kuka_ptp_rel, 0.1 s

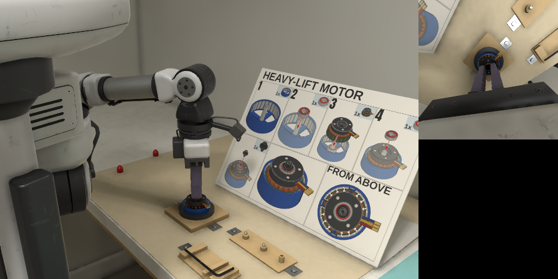R joints -63 93 73 139 75 99 151, 542 -35 921, 0 -1 -100, -75 -66 0, 13. Torso joints 571. Base. Camera -76 -526 1332, 75 56 -36, 59 -80 0

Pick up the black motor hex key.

PTP_REL {A1 0.10, A2 0.42, A3 -1.01, A4 -0.43, A5 -0.99, A6 0.44, A7 0.07}
